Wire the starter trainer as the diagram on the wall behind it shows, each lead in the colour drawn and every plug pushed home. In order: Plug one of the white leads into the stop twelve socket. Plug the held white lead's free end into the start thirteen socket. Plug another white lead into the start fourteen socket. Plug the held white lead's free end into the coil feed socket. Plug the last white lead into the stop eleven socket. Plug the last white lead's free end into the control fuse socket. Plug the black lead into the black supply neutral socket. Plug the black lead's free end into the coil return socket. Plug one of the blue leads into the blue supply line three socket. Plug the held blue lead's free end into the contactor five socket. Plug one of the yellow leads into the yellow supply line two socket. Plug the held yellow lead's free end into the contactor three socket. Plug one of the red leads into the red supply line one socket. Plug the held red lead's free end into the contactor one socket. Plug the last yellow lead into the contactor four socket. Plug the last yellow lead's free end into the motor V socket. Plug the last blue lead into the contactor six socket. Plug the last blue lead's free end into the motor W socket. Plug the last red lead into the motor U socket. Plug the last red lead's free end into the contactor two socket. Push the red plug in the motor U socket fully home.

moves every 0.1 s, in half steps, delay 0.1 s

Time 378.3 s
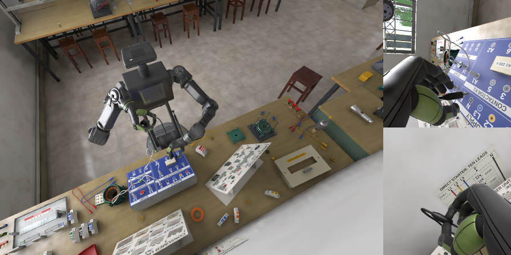C560 R456656344595525483482500402000t517536606i519556607m506545563r490543556l478542551e367701358 L467744342484578440598505480025t515473625i521434626m504433625r487433622l473431609e522737426

hold
hold
Lt500496500i500504500m500502500r500503500l500502500
Lt500494500i500506500m500505500r500506500l500505500
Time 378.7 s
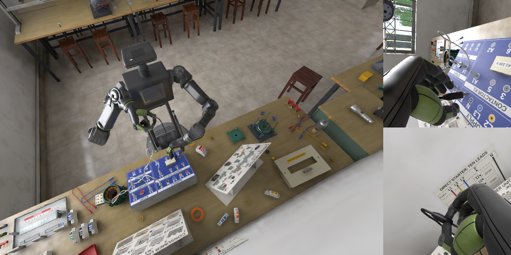C560 R456656344595525483482500402000t517536606i519556607m506545563r490543556l478542551e367701358 L467744342484578440598505480024t515473625i521434626m504433625r487433622l473431609e522737426

Lt500494500i500507500
Lt500495500i500507500m500505500r500506500l500504500
Lt500495500i500507500m500505500r500506500l500504500
Lt500495500i500507499m500505500r500506500l500504500
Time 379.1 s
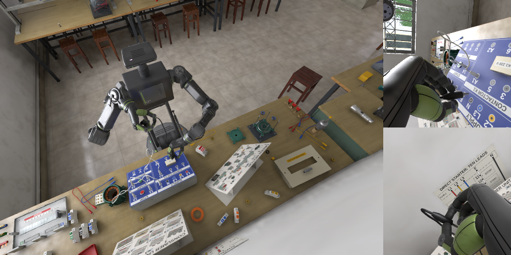C560 R456656344595525483482500402000t517536606i519556607m506545563r490543556l478542551e367701358 L467744342484578440598505480010t515466625i521442626m504440625r487441622l473437609e522737426

Lt500500499i500502499m500505500r500506500l500504500
Lt500500499m500505500r500506500l500504500
Lm500505500l500504500
Lm500505500l500505500
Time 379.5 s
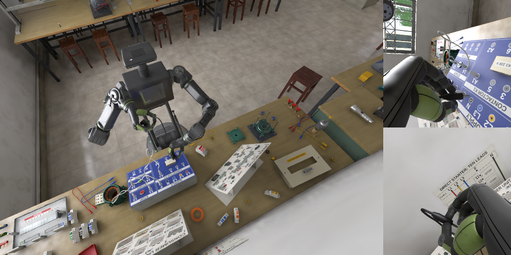C560 R456656344595525483482500402000t517536606i519556607m506545563r490543556l478542551e367701358 L467744342484578440598505480008t515467624i521443626m504446625r487448622l472442609e522737426

Lt501493498i499505498m500500499r500502500l500506500
Lt502485495i499509497m500501498
Lt502478492i499512495m500502497
hold
